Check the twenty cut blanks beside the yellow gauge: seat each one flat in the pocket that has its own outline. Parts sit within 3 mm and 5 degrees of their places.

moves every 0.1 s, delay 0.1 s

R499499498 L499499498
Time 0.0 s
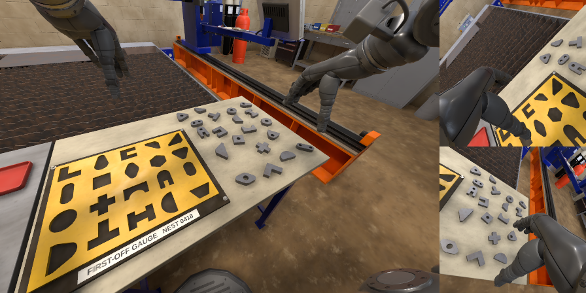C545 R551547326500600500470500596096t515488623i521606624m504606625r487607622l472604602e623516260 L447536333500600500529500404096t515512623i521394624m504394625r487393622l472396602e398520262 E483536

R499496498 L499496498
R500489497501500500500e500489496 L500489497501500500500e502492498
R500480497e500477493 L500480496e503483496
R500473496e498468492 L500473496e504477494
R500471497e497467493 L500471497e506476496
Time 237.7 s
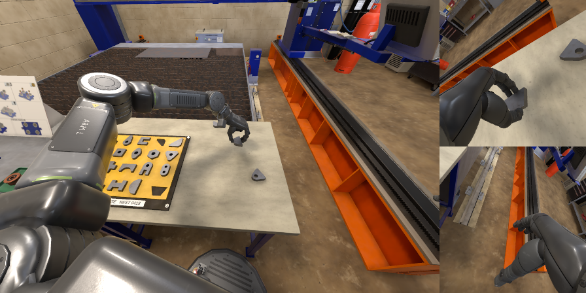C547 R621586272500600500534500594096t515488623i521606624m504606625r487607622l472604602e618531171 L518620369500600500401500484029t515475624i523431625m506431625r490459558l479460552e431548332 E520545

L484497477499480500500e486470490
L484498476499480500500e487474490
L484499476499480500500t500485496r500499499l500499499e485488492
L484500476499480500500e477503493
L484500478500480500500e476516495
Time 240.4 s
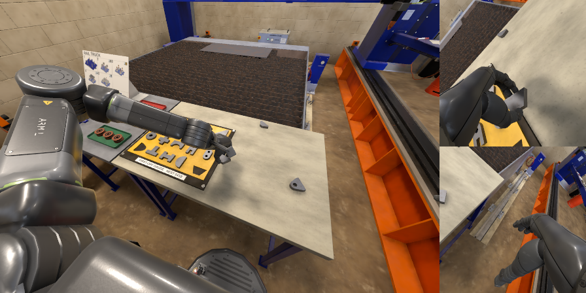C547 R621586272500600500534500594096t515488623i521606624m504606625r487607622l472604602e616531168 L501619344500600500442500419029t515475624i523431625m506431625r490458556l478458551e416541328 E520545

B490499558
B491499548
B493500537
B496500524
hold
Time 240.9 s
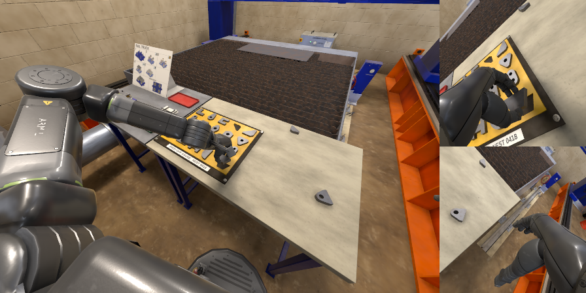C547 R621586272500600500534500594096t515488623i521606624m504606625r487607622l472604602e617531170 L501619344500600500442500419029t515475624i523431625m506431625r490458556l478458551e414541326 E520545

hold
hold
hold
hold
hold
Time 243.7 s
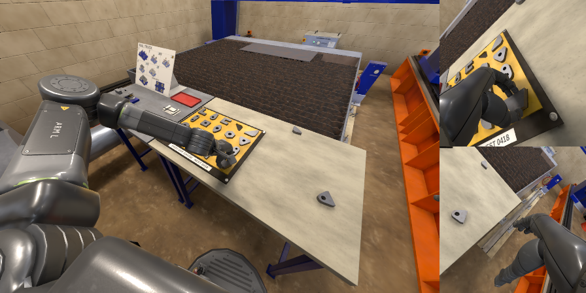C547 R621586272500600500534500594096t515488623i521606624m504606625r487607622l472604602e618531171 L503627344500600500441500419029t514476624i523432625m506432625r490457556l478458551e415547327 E520545

L500502500
L500502500t502485496m500508497
hold
hold
hold
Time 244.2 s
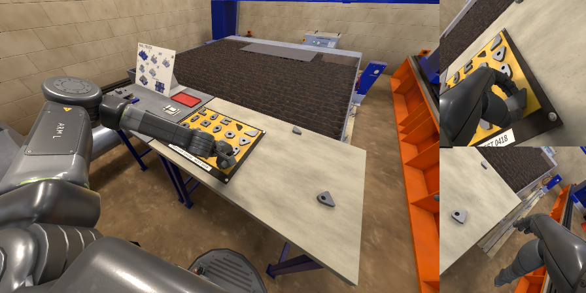C547 R621586272500600500534500594096t515488623i521606624m504606625r487607622l472604602e618531171 L503629344500600500441500419029t515476624i523432625m506432625r490457556l478458551e416547327 E520545

L499500500t500492499i500504500m500504499
L499500500500501500500t499500500i500501500m500500501
L499499500t500501500i500499500m500499500
L499498500t500501500i500498500m500498500
L499494501t500501500i500497500m500497500
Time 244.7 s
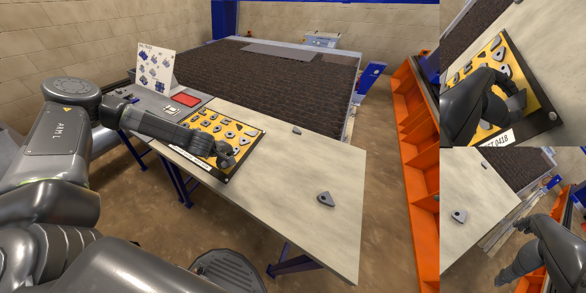C547 R621586272500600500534500594096t515488623i521606624m504606625r487607622l472604602e618531171 L503629344500600500440500420033t515478624i524431625m506430626r490457556l478458551e416547327 E520545

L500489500t500502500i500497500m500497500e500491499
L503482498500502500500t500508500i500492500m500491500r500502503l500501503e501486498
L509478496500506500500t500511500i500489500m500488500r500503504e505485499
L521482492500510500500r500502507l501502506e514486503
L532488488500512500500l500501504
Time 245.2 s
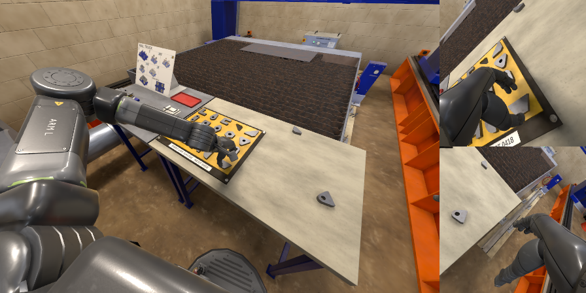C547 R621586272500600500534500594096t515488623i521606624m504606625r487607622l472604602e618531171 L506621343500600500436500423052t514486625i524420626m507419626r490459559l478459553e416543327 E520545

L542495483500513500500i500498500r500500504l500500503
L549496481500513500500r500500502l500500502e543496512
L551500479500514500500r500500502e550496510
L552500478500514499500e550497507
L551500478500513499500r500500501l501500501
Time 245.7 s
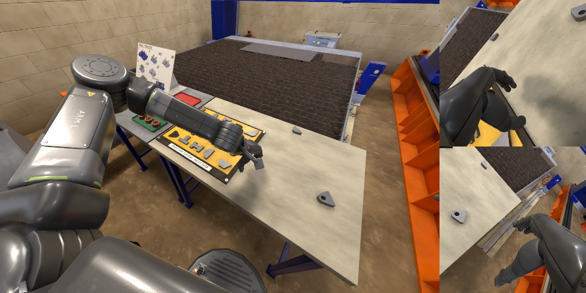C547 R621586272500600500534500594096t515488623i521606624m504606625r487607622l472604602e618531171 L529619333499600500419500441058t514490624i524417626m507416626r490460565l478460558e435539331 E520545

L550499479500513499500
L551499479500513499500
L551499479500513500500l500501501e549500495
L551498479500513500500e550498491
L551499479500513499500e548502489
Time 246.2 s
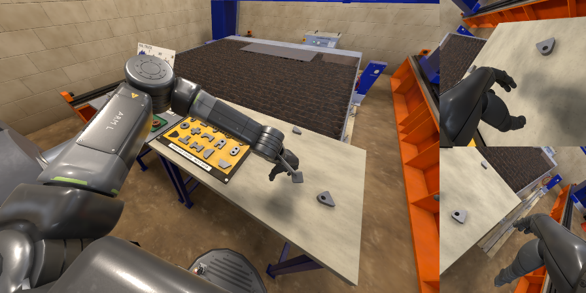C547 R621586272500600500534500594096t515488623i521606624m504606625r487607622l472604602e618531171 L556619322499600500408499461058t514490624i524417626m507416626r490460566l479461559e461540332 E520545

L551500479500514499500e546506488
L550498480500514499500e540516488
L545498481500513499500e534528490
L539500483500512499500e528535491
L531503487500512499500e523535491
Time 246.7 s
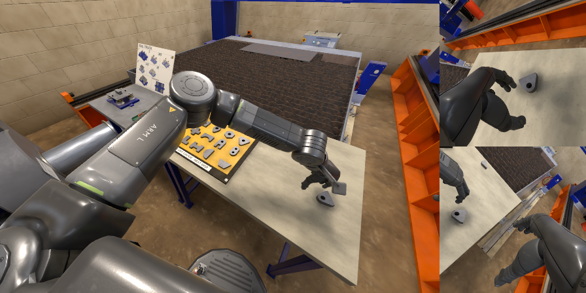C547 R621586272500600500534500594096t515488623i521606624m504606625r487607622l472604602e617531171 L582619311499600500401499485058t514490624i524417626m507416626r490460566l479461560e482545326 E520545

L524506490500512499500e520532490
L517510493500510499500e515530491
L510511496500508499500e510528493
L505510498500505500500e505522495
L502508499e503516496
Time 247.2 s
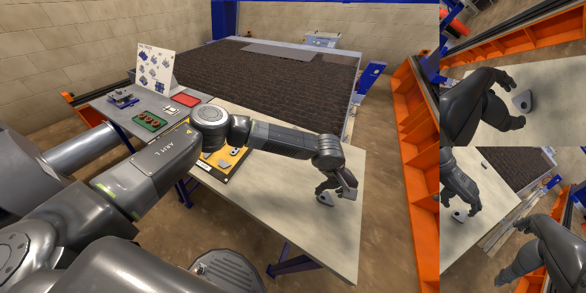C547 R621586272500600500534500594096t515488623i521606624m504606625r487607622l472604602e617531171 L592624307500600500400500503058t514490624i524417626m507416626r490460566l479461560e491562322 E520545

L500505499
hold
hold
hold
L499507501500501499500e500511498
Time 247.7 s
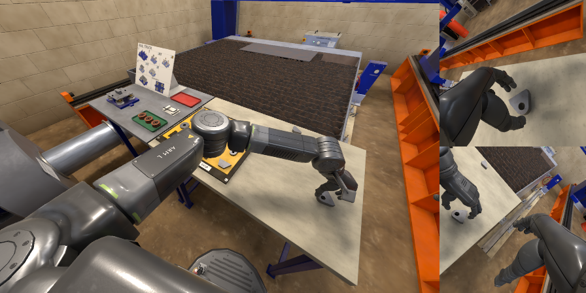C547 R621586272500600500534500594096t515488623i521606624m504606625r487607622l472604602e617531171 L593625307500600500400500504058t514490624i524417626m507416626r490460566l479461560e492566321 E520545

L499513501e499520497
L498514500e500520496
L499509500e501514496
L499504500e501508497
hold
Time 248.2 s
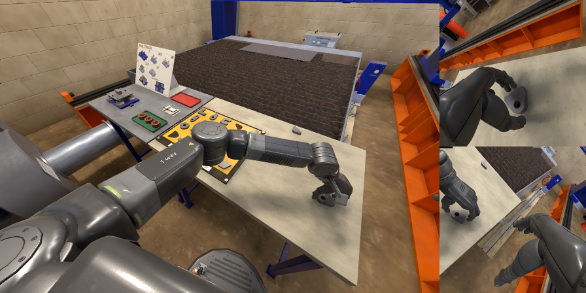C547 R621586272500600500534500594096t515488623i521606624m504606625r487607622l472604602e617531171 L593631307500600500400500505058t514490624i524417626m507416626r490460566l479461560e491573320 E520545

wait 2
Lt501495500i500505500m500505500
hold
Li500505500m500506500
Lt500496500i500505500m500506500
Lt500496500i500505500m500506500
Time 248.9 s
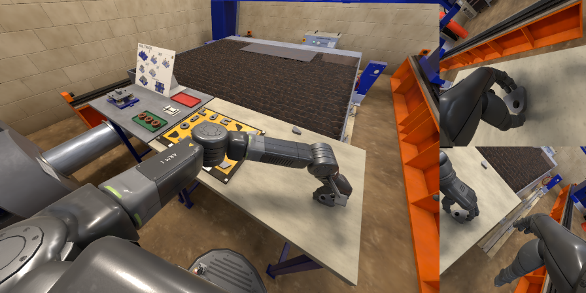C547 R621586272500600500534500594096t515488623i521606624m504606625r487607622l472604602e617531171 L593631307500600500400500505049t515485624i524422626m506421626r490460566l479461560e491574320 E520545

Lt500496500i500505500m500501500
Lt500497500i500502500m500502499
Lt500491499i500504499m500505498r500500498l500499498
Lt501485498i499507499m500508498r500500497l501500497
Lt501484497i499507498l501499497
L499496500t501483497i499509499m499509498r500500497l501499497
L499492500r500500497
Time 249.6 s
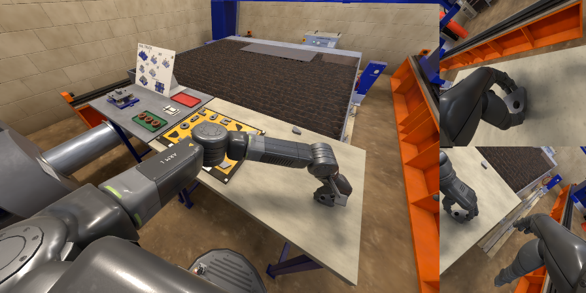C547 R621586272500600500534500594096t515488623i521606624m504606625r487607622l472604602e617531171 L593631307500600500400500505043t515483625i524425625m507425625r490460563l479461557e491574320 E520545

L497485501500497500500l500500498
L494478503500493500500i499509498r500500497l500500498
L486474508500488500500
L476476513500484500500r500499497l500499498
L466483518500481500500
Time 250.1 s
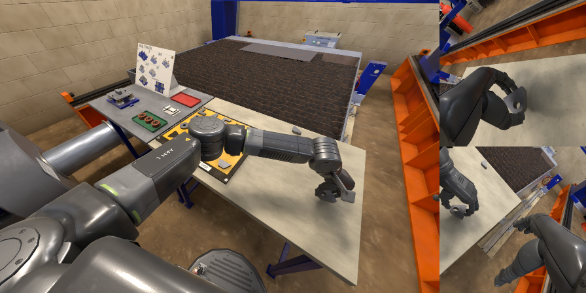C547 R621586272500600500534500594096t515488623i521606624m504606625r487607622l472604602e617531171 L590624309500600500400500495042t515483625i523426626m506426625r490460559l479460554e488570322 E520545

L459490522500481500500e467490517
L455495525500480500500r499499498l500499498e463493516
L454498526500481501500e463497513
L455499525500481501500e464499510
L455499525500481500500r500498499e464499508
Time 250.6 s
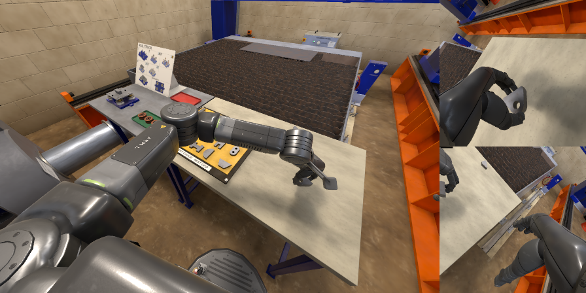C547 R621586272500600500534500594096t515488623i521606624m504606625r487607622l472604602e617531171 L570619320500600500408500461042t515483625i523426625m506426625r490458556l478458551e470565331 E520545

L455499525500481500500e464499506
L454499525499481501500e465499504
L453499526499480501500e464498503
L454499526500480500500e466499501
L455499526500481500500e466499499
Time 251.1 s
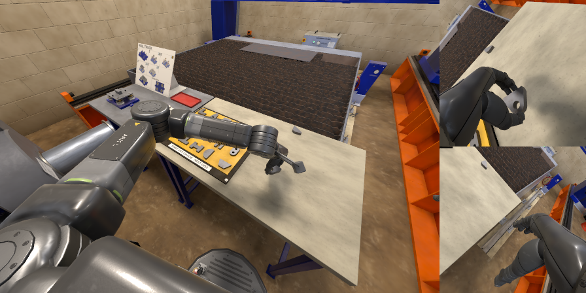C547 R621586272500600500534500594096t515488623i521606624m504606625r487607622l472604602e618531171 L546619333500600500427500432042t515483625i523426625m506426625r490457555l478458550e450565334 E520545

L455499525500481501500e467498498
L454499525500481501500e468497497
L453499525500480501500
L454498525500481500500
L454499526500481500500
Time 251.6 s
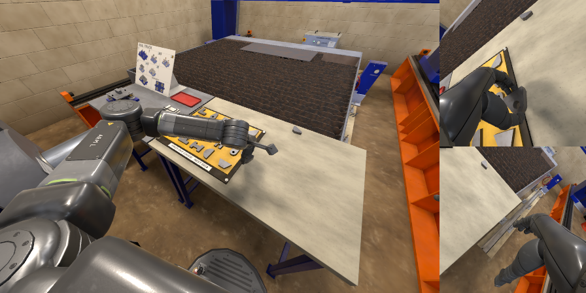C547 R621585272500600500534500594096t515488623i521606624m504606625r487607622l472604602e618531171 L523619346500600500455500411042t515483625i523426625m506426625r490457555l478458550e432564332 E520545

L455499525500481501500
L454499526500480501500e475495492
L455499526500480500500e475495491
L454499526500480500500e475496490
L454499525500481501500e477498490
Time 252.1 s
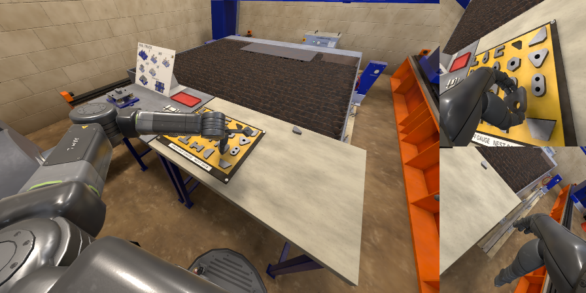C547 R621585272500600500534500594096t515488623i521606624m504606625r487607622l472604602e618531171 L500619360500600500489500401042t515483625i523426625m506426625r490457555l478458550e417564328 E520545

L454499525500481501500e479499490
L454499526500481500500e481498490
L455499525500481500500e483496491
L455498525501481500500
L455499525501481501500
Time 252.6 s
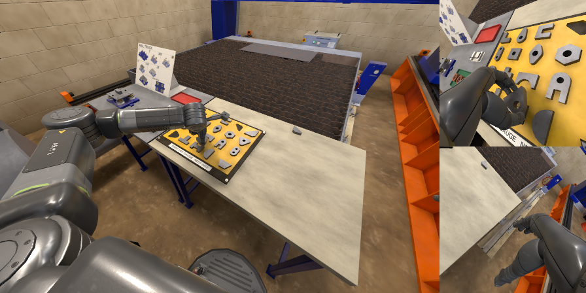C547 R621586272500600500534500594096t515488623i521606624m504606625r487607622l472604602e618531171 L476619373500600500523499403042t515483625i523426625m506426625r490457555l478458550e407563323 E520545

L455499526500480501500
L455499525500480500500t500483497
L458499524500481500500
L461501522500481500500e498497499
L468504517500481501500
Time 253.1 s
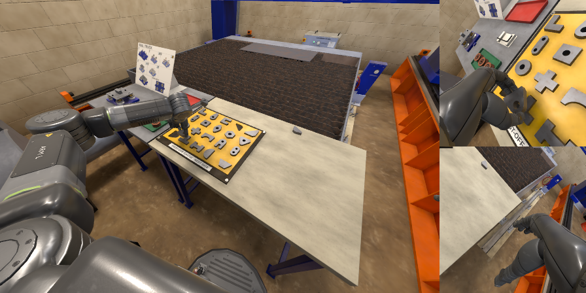C547 R621586272500600500534500594096t515488623i521606624m504606625r487607622l472604602e618531171 L453619386500600500556500417042t515483625i523426625m506426625r490457555l478458550e402563320 E520545

L475507514501482501500
L482509511501485501500
L487510507500487500500
L492510504500491500500
L496510502500495500500
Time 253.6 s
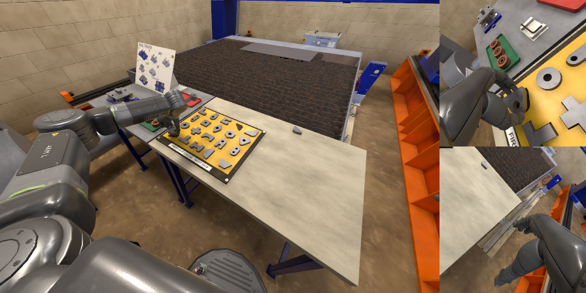C547 R621585272500600500534500594096t515488623i521606624m504606625r487607622l472604602e618531171 L440623393500600500578500437042t514483625i523426625m506426625r490457555l478458550e405564321 E520545

L498506501
L500502500501499500500
hold
hold
hold
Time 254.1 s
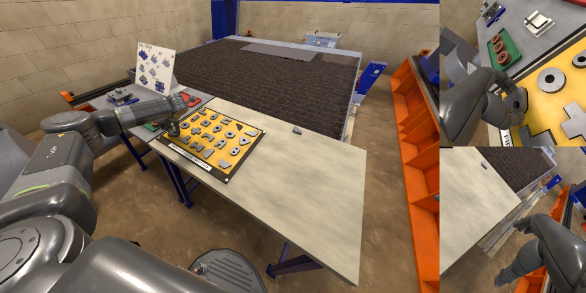C547 R621585272500600500534500594096t515488623i521606624m504606625r487607622l472604602e618531171 L439626394500600500581500441042t514483625i523426625m506426625r490457555l478458550e406566322 E520545

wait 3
L500498499
hold
hold
L500499500
hold
hold
L499500501500499500500
hold
L500501500
L500501500
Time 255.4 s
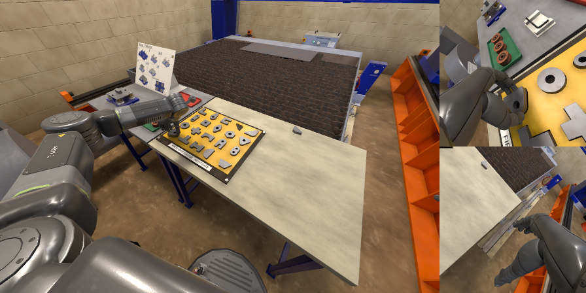C547 R621585272500600500534500594096t515488623i521606624m504606625r487607622l472604602e618531171 L439627394500600500581500442042t514483625i523426625m506426625r490457555l478458550e406566322 E520545

L500502500
L500502500
hold
L500500500
hold
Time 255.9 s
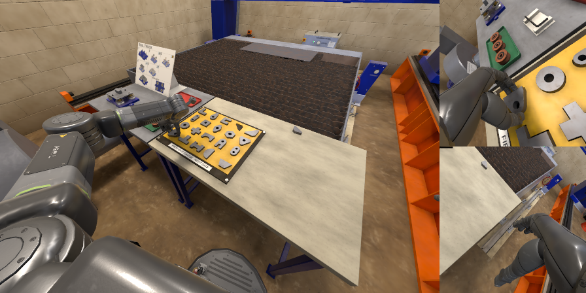C547 R621585272500600500534500594096t515488623i521606624m504606625r487607622l472604602e618531171 L439628394500600500581500442042t514483625i523426625m506426625r490457555l478458550e406566322 E520545

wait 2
L500499499t501491499i500504499m500504499
L500499499500501500500t501500500i500501500m500501500
Lt500501500i500499500m500499500
L499498500t500501500i500498500m500498500
L500493500t499501500i500498500m500497500
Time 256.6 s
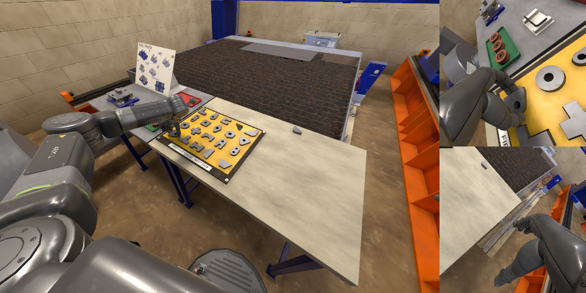C547 R621585272500600500534500594096t515488623i521606624m504606625r487607622l472604602e618531171 L439628394500600500581500441046t515485625i523425625m506425626r490457555l478458550e406566322 E520545

L500488500t500502500i500497500m500497500
L502482501500504500500t500503500i500496500m500495500r500502504l500501503
L505479503500509500500m500497500
L512482505500514500500t500501500r500502507l501502506
L519488508500517500500i500499500r500500504l500501503
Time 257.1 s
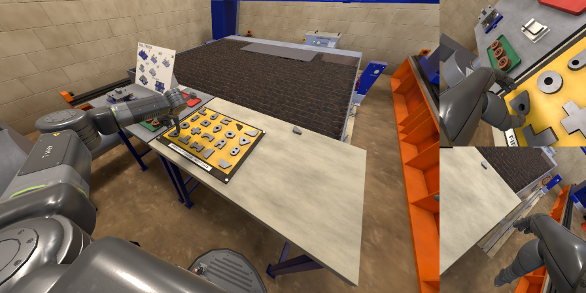C547 R621585272500600500534500594096t515488623i521606624m504606625r487607622l472604602e618531171 L441621395500600501576500435053t515488625i523420625m506419626r490459559l478459553e405564321 E520545

L525495511499519500500r500500503l501502503e508495505
L528498513500519500500r500500502l501501503
L530499513500519500500r500500502
L530500512500519500500r500500502
L530499513500519500500r500500502l500500501
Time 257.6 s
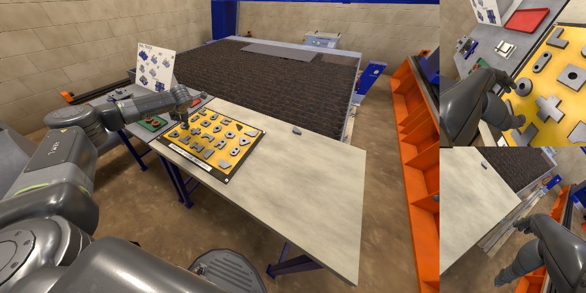C547 R621586272500600500534500594096t515488623i521606624m504606625r487607622l472604602e618531171 L455619400500600500549500413053t515488625i524419625m506419626r490459564l479461558e409563324 E520545

L530499513501519500500
L530499513501519499500r500501501
L530500513500519499500
L530500513500519500500
L530499513501519500500e518499507
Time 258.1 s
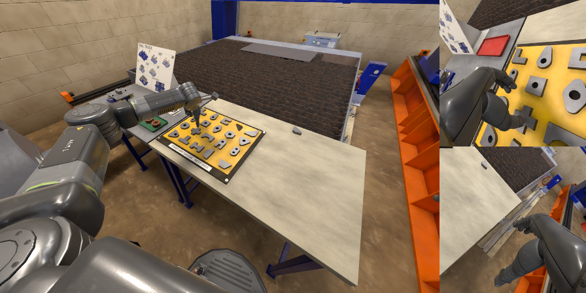C547 R621586272500600500534500594096t515488623i521606624m504606625r487607622l472604602e618531171 L471619407500600499517499401053t515488625i524419625m506419626r490460566l479461559e417564328 E520545

L530499513501519499500e519499507
L529499512500518499500e521501507
L524500510500517500500e518502505
L519499508501515500500
L510498505501509499500
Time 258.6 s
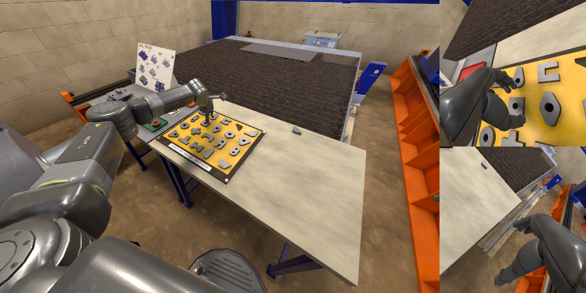C547 R621586272500600500534500594096t515488623i521606624m504606625r487607622l472604602e618531171 L485619413499600500484500401053t515488625i524419625m506419626r490460566l479461559e427564331 E520545

hold
hold
L498499499500500500500
L499500500
hold
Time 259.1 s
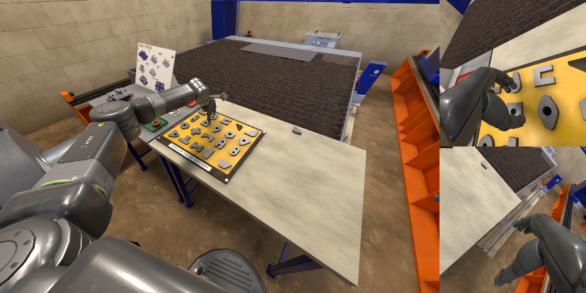C547 R621586272500600500534500594096t515488623i521606624m504606625r487607622l472604602e618531171 L487619414500600500479500402053t515488625i524419625m506419626r490460566l479461559e429564331 E520545

hold
B500501498
B500505492
B501510483
B501516474
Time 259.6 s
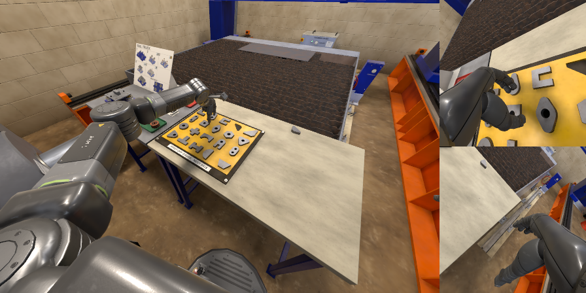C547 R621586272499600500534500594096t515488623i521606624m504606625r487607622l472604602e618531172 L487619414500600500479500402053t515488625i524419625m506419626r490460566l479461559e428565331 E520545

B501522465
B502527457
B503530449
B503534443
L501499500 B504539436
